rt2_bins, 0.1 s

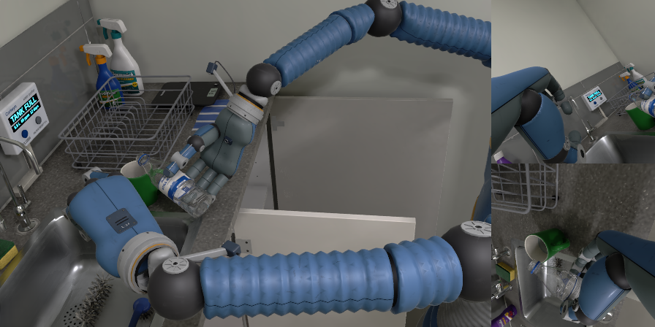R 909 269 1017, 52 84 -13, 18 -26 -95, 56, tips 27 33 198, 37 114 199, 7 114 199, -22 115 193. L 940 527 1115, 57 -47 -67, -52 42 -74, 25, tips 30 -40 176, 30 -110 178, 11 -70 119, -18 -64 106. Camera 489 1186 1719, 21 -80 -56, -98 -19 -10

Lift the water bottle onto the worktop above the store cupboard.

0 128 128 127 125 125 128 187 128 128 128 128 128 128 128 128 128 128 128 128 128 124 128 128 130 131 214 128 128 128 128 128 128 128 128 128 128 128 128
